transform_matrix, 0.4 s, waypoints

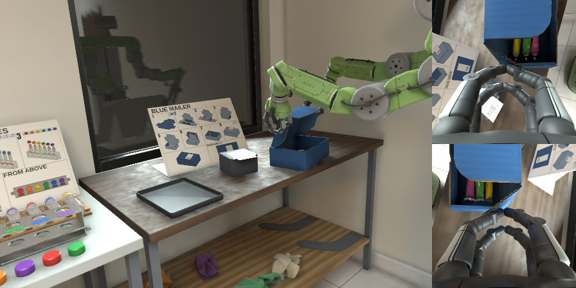R 703 -159 172, 22 53 -82, 90 21 38, 0, tips 18 -6 146, 18 7 146, -18 7 145, -18 -6 146. L 630 151 170, 43 -38 -82, -90 -20 -38, 0, tips 18 8 143, 18 -1 142, -18 -5 142, -18 4 142. Base. Camera -193 1088 426, 77 -59 -24, -62 -78 -7
right matrix: -0.375 0.900 0.223 0.703 0.823 0.213 0.527 -0.159 0.427 0.381 -0.820 0.172; gripper: 0.000; thumb: 0.018 -0.006 0.146; index: 0.018 0.007 0.146; middle: -0.018 0.007 0.145; ring: -0.018 -0.006 0.146
left matrix: 0.023 -0.903 0.429 0.630 -0.901 -0.205 -0.382 0.151 0.433 -0.378 -0.819 0.170; gripper: 0.000; thumb: 0.018 0.008 0.143; index: 0.018 -0.001 0.142; middle: -0.018 -0.005 0.142; ring: -0.018 0.004 0.142
base: 0.000 0.000 0.000

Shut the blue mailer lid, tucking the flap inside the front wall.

right matrix: -0.372 0.901 0.222 0.698 0.821 0.209 0.531 -0.147 0.432 0.380 -0.818 0.173; thumb: 0.019 0.003 0.141; index: 0.018 -0.006 0.139; middle: -0.018 -0.005 0.139; ring: -0.018 0.007 0.139
left matrix: 0.020 -0.904 0.428 0.632 -0.901 -0.201 -0.384 0.138 0.433 -0.378 -0.818 0.172; thumb: 0.018 0.011 0.143; index: 0.018 -0.002 0.143; middle: -0.018 -0.005 0.143
